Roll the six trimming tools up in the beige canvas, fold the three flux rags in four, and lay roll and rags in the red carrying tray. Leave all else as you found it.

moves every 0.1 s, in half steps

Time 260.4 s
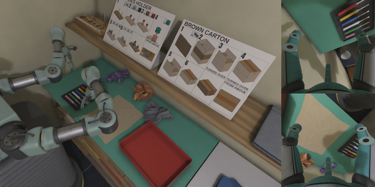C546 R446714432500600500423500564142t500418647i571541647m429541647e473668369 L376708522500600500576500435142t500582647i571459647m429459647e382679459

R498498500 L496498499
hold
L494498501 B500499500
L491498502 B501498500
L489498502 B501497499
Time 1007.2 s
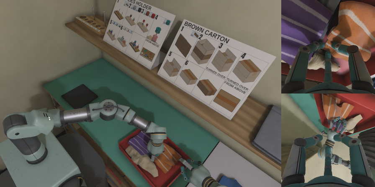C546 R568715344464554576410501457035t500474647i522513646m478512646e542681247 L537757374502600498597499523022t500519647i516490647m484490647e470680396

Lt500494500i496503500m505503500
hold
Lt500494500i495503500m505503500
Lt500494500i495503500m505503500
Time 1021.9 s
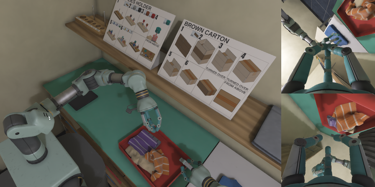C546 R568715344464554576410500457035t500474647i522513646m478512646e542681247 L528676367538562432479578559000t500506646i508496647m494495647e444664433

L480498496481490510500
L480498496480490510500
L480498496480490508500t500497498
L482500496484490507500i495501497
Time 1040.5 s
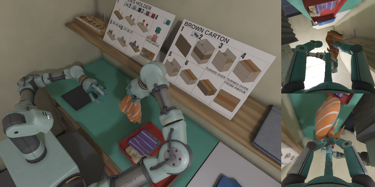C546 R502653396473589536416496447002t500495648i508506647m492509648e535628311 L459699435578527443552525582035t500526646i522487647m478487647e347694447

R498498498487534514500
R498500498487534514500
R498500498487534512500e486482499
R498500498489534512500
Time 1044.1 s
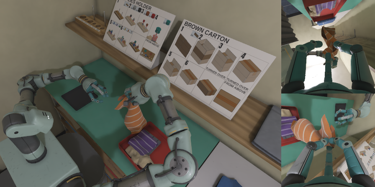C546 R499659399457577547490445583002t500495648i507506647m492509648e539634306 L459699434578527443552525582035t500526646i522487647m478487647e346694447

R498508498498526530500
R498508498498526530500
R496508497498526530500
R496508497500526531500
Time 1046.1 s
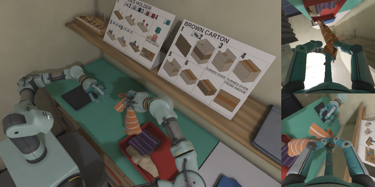C546 R497664400446554565545454576001t500495648i507506646m492509648e547646295 L459699434578527443552525582035t500526646i522487647m478487647e346694447

hold
hold
hold
R501498496 L501496496502500498500t500501501i501500500m499499500
R501498494500502500500 L501494496507500495500t500503501i502499500m498499500
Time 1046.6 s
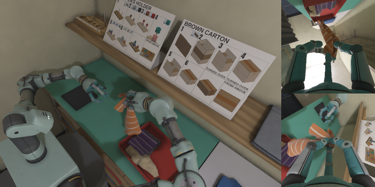C546 R497664400446554565545454576001t500495648i507506646m492509648e547646295 L459699434578527443552524582036t500526647i523487647m477487647e346694447

R504498493500504500500 L503492495512502492500t500503500m498499500
R504498491500506500500 L503490495514502491500t500503500i503498500m497498500
R504498491500508500500 L506488493516504491500t500502500
R504498491500508500500 L506486491516504491500t500503500i503498500m497498500
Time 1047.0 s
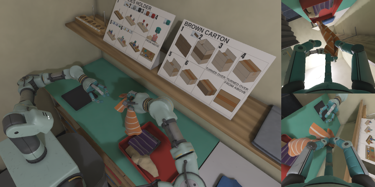C546 R498664399448554566547454575001t500495648i507506646m492509648e546646294 L459698434578527444553516583042t500529647i525485647m475485647e347694447

R504498493500508500500 L508486491519504490500
R506498493500508500500 L508488491519504490500t500503500i503498500m497499500
R506498493500508500500 L508488491519504490500m498499500
R506496491500508500500 L510488490519504490500t500503500i503498500m497498500
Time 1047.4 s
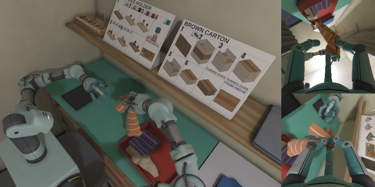C546 R499664399451554568551454573001t500495648i507506646m492509648e546645292 L461696433579528445556504583050t500533647i529483647m471484647e348694448

R504496491 L510488490519502490500t500503500
R504498491500506500500 L511486488519502490500t500503500i502499500m497498500
R504498493500506500500 L511486488517504489500t500503500i502499500
R504498493500508500500 L511486488519504490500t500503500i503498500m497498500
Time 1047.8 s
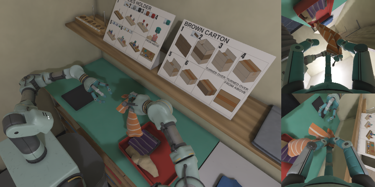C546 R500664398453554570554454571001t500495648i507506646m492509648e546644290 L463695432579529447558492581057t500537647i531482647m468482647e349693448

R504498493500508500500 L511486488519504490500
R504498493 L511486488519504490500t500503500i503498500m497499500
R504498493500506500500 L513486488517504489500m498499500
R504498493500506500500 L513486488517504489500t500503500i503499500m497499500
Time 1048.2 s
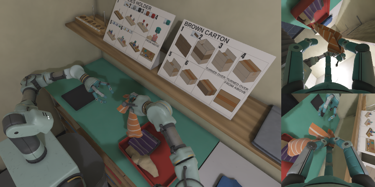C546 R501664397456554572556454569001t500495648i507506646m492509648e546643288 L465693430580530448559480579063t500540647i534480647m466480647e350694449

R504498493500506500500 L513486486519502490500t500503500i502499500m498499500
R502496492500506500500 L513486486519502490500t500503500i503498500m497498500
R501496494502506498500 L513486486519502490500t500503500
R501496494502506500500 L513488486518504492500t500503500i503498500m497498500
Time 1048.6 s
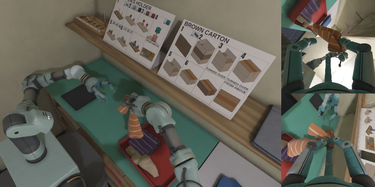C546 R501664396459554573558454567001t500495648i507506646m492509648e545642286 L467691428581530450558469575070t500543647i537478647m463479647e352693450

R503498495500506500500 L515486487518504492500
R504498493500506500500 L515486487519504490500t500503500i503498500m497498500
R504498493500506500500 L515486485517504489500t500503500m497498500
L515486485517504489500t500503500i503498500m497498500
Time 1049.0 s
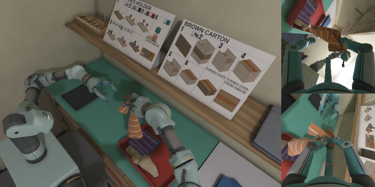C546 R502664396461554574560454565001t500495648i507506646m492509648e545641285 L469689427581531451558460571076t500546647i540477647m460477647e355693451

R501496494500504500500 L516486483517504489500t500503500i503499500m497498500
R501498494500504500500 L518486483519504490500t500504500i504498500m497498500
R503498495500506500500 L518484483519504490500
R503498495 L518484483519502490500t500503500i503498500m497498500
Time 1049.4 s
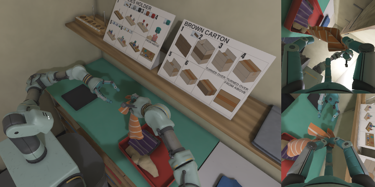C546 R503664395463554575562454564001t500495648i507506646m492509648e544641284 L473687424582530452557449564085t500551647i544475647m457475647e358693452

R503498495500506500500 L520484482519502490500t500502500
R501498494 L521486480519502490500t500503500i503498500m496498500
R501496494500504500500 L523484480519504490500
R501496494500504500500 L523484478519504490500t500504500i503498500m497498500
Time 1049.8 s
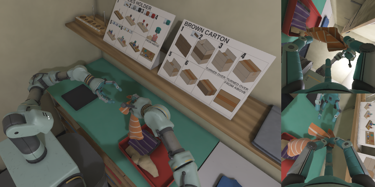C546 R503664395465554576564454562001t500495648i507506646m492509648e544640283 L476685422583530454554439558092t500554647i547473647m453473647e361693453

R501498494500504500500 L523484478517504489500
R501498494500504500500 L523484478517504489500t500504500i503498500m497498500
R501498494500504500500 L523484478517504489500
R501498496500504500500 L523484478519504490500t500502500i503499500m497499500
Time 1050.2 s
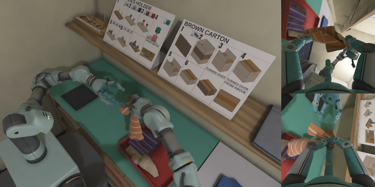C546 R504664394466554577565454561001t500495648i507506646m492509648e544639282 L480683418584530455552431550099t500558647i549471647m450471647e366693454

R501498496 L520486482516502491500
L515490485511502494500
R499496496500502500500 L511492488507500495500
hold
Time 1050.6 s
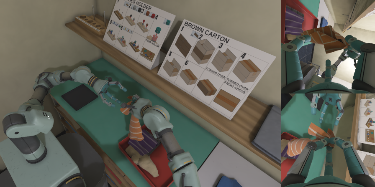C546 R504664394467554577566454560001t500495648i507506646m492509648e543639281 L483682416585530456549426545101t500558647i551471647m449471647e370692454

L501496496
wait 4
R498498500
hold
hold
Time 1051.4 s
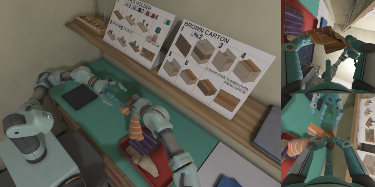C546 R504664394467554577566454560001t500495648i507506646m492509648e543639281 L483681416585529456549425545101t500558647i551471647m449471647e370692455

hold
hold
hold
L499500494t500502500i501499500m499499500
L502502490t500504500i503498500m497498500
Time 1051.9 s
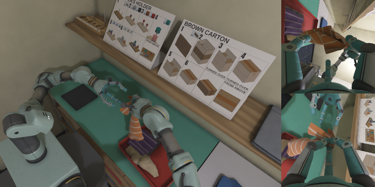C546 R504664394467554577566454560001t500495648i507506646m492509648e543639282 L483682416585529456549425545103t500560647i551471647m448470647e370692455

L505504485
L508506481t500503500i503498500m497498500
L510508480t500503500i503498500m497498500
L512508480t500503500i503498500
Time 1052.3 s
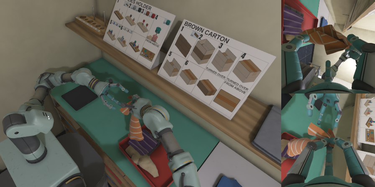C546 R504664394467554577566454560001t500495648i507506646m492509648e543639282 L485683414585529456549425545111t500564647i555468647m445468647e371692455

L516508481m498499499
L518508481e524498503
Re500496502 L520508482t500501500e526500503
L522508482
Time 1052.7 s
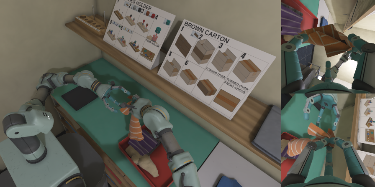C546 R504664394467554577566454560001t500495648i507506646m492509648e543639281 L488685411585529456549425545114t500565647i556467647m444467646e374693455

L524506483
L526506485
L523504486
L519504490
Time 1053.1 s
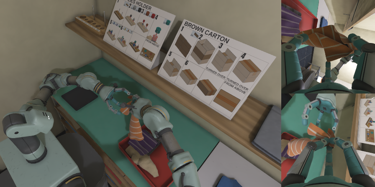C546 R504664394467554577566454560001t500495648i507506646m492509648e543638281 L492686409585529456549425545115t500566647i556467647m443467646e379693455

L512502492
hold
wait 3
L498496498t500498499m502501500
L498494498t500496500i496502500m506503501
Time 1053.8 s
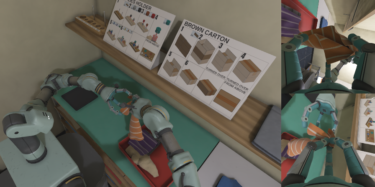C546 R504664394467554577566454560001t500495648i507506646m492509648e543638281 L493687408585529456549425545114t500565647i556467647m444467646e381694455

Lt500486501i484509501m518510501
L499494496t500496500i497502499m504502500
L499494496i499500499
L499494496t500503499i501499499m497498499
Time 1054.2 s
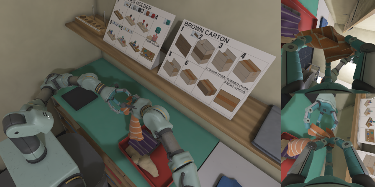C546 R504664394467554577566454560001t500495648i507506646m492509648e543638281 L493686408585529456549425545098t500558647i549471647m452472647e381693455

L499494496t500499500
L499494496t500497500i495503500m505503500
L499494496t500486500i483510499m518511499
L499494496t500495500i496502500m504502500
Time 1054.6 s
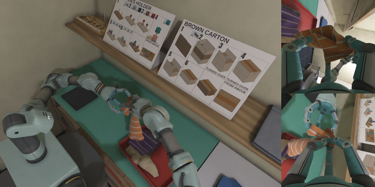C546 R504664394467554577566454560001t500495648i507506646m492509648e543638281 L493685408585529456549425545086t500554647i543475647m457475646e381693455

L499494496t500498500i501500500
Lt500499500i503499500m496498500
L497494495
Lt500497500i497502500m502502500
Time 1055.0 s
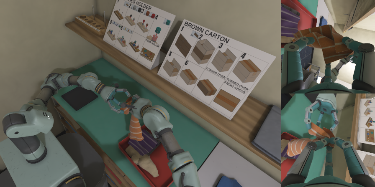C546 R504664394467554577566454560001t500495648i507506646m492509648e543638281 L493685407585529456549425545082t500550647i542476646m458475646e382693455

L499494496t500495499i492504499m508505499
L499494496t500486497i481511496m519511496
L499494496t500499500i499501500m501501500
L499494496t500488499i488507498m512507498
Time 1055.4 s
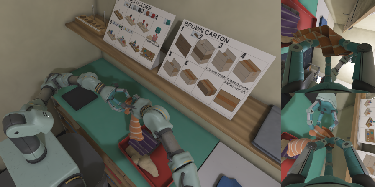C546 R504664394467554577566454560001t500495648i507506647m492509648e543638281 L493684407585529456549425545057t500540645i530483645m470483645e382693455

L499494496t500501501i505497502m495497502
L499494496t500498500i502499501m498499501
L499494496t500498500i497501500m503501500
L499494496t500497501i499500501m501500501
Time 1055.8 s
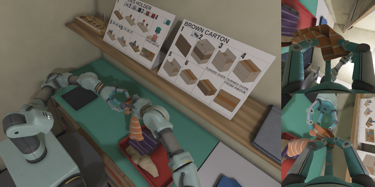C546 R504664394467554577566454560001t500495648i507506647m492509648e543638281 L493684407585529456549425545058t500538646i531482646m468482646e382692455

L499494496t500494499i491505498m509505498
L498494498t500485496i481511493m519511493
L498494498t500478492i473516487m527516487
L498494498t500482494i480512491m520512491
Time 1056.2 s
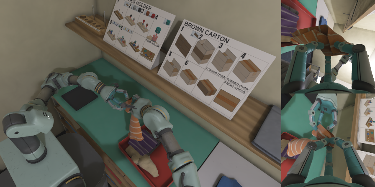C546 R504664394467554577566454560001t500495648i507506647m492509648e543638281 L493683407585529456549425545018t500522642i513492640m487492640e382692456

L499494496t500493499i493504499m507504499
L499494496t500501503i501498504m499498504
Lt500504504i503497504m497496504
Lt500502503i503498504m497497504
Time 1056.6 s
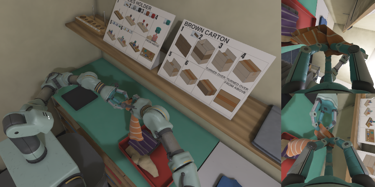C546 R504664394467554577566454560001t500495648i507506647m492509648e543638281 L493683406585529456549425545009t500517643i509495641m491495641e383692456

L498496498t500499502i501499503m499499503
Lt500499501i501499502m499500502
Lt500500501i501499502m499499502
Lt500501501
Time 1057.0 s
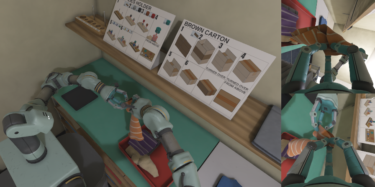C546 R504664394467554577566454560001t500495648i507506647m492509648e543638281 L493683406585529456549425545013t500517645i511493644m488493644e383692456

Li502499501m499499501
hold
Lm499500501
hold
Lt500501501i501499501m499499501
Lt500505501i505497501m495497501
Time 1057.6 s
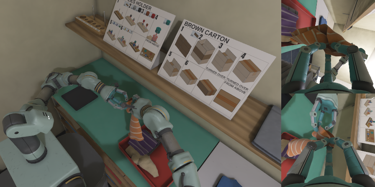C546 R504664394467554577566454560001t500495648i507506647m492509648e543638281 L493683406585529456549425545017t500518646i514492646m486492646e383692456

L500496500t500506500i507496501m494496500
L502494500t500508500i509495500m491495500
L504492503t500503500i504498500m495497500
L504492503i502499500
